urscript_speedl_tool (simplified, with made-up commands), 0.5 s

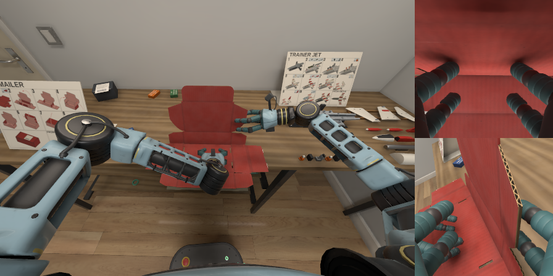R 134 374 425, -90 36 24, 36 31 88, 58, tips 19 -37 131, 19 37 131, -19 37 131, -19 -37 131. L 21 491 346, 2 61 79, -100 0 2, 49, tips 18 34 132, 19 -32 131, -19 -33 131, -19 33 131. Base. Head -4 48. Camera 1341, 0 74 67, 100 0 0

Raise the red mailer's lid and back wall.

right: speedl(in_tool([-0.092, -0.133, -0.035, 0.26, -0.18, -0.87]), a=5)
right: rq_move(123)
right: set_thumb([0.000, 0.000, 0.000])
right: set_index([0.000, 0.000, 0.000])
right: set_middle([0.000, 0.000, 0.000])
right: set_ring([0.000, 0.000, 0.000])
left: speedl(in_tool([0.000, 0.000, 0.000, 0.00, 0.00, 0.00]), a=5)
left: rq_move(139)
left: set_thumb([0.000, 0.000, 0.000])
left: set_index([0.000, -0.004, 0.000])
left: set_middle([0.000, 0.000, 0.000])
left: set_ring([0.000, 0.000, 0.000])
set_base([0.000, 0.000, 0.000])
set_head([0.00, 0.00])
